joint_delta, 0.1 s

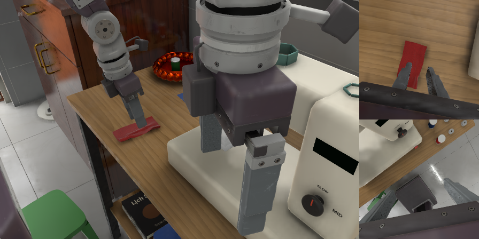R joints 20 10 110 0 60 2, 359 -298 273, 0 0 -100, -38 -93 0, 110. L joints -7 46 111 -1 12 4, 465 136 53, 19 -2 -98, -8 -100 0, 35. Torso joints 650. Camera 180 -468 536, 45 66 -60, 81 -59 -4

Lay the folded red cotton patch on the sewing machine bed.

R500501499500500500500 L496497599524314475495
